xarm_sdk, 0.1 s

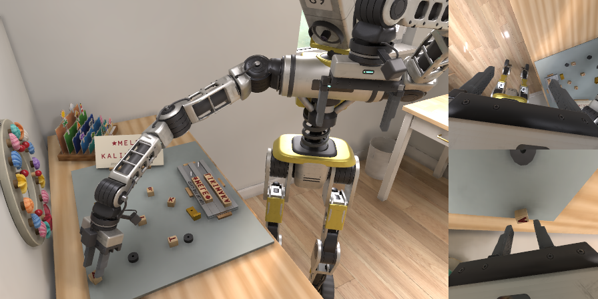R 555 -584 61, 39 -22 -90, 50 87 0, 41. L 442 -14 475, 0 0 -100, 0 -100 0, 110. Base. Camera 1026 -171 766, -83 -13 -54, -16 99 0
right.set_servo_cartesian([554.8, -583.5, 61.0, -180.0, 26.4, 150.3])
right.set_gripper_position(317)
left.set_servo_cartesian([442.3, -13.5, 475.1, 180.0, -0.1, 0.0])
left.set_gripper_position(850)
base.move(0.0, 0.0, 0.0)

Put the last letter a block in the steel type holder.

right.set_servo_cartesian([552.0, -582.4, 46.6, -179.7, 25.9, 149.9])
left.set_servo_cartesian([442.2, -13.6, 475.2, 180.0, -0.1, 0.0])
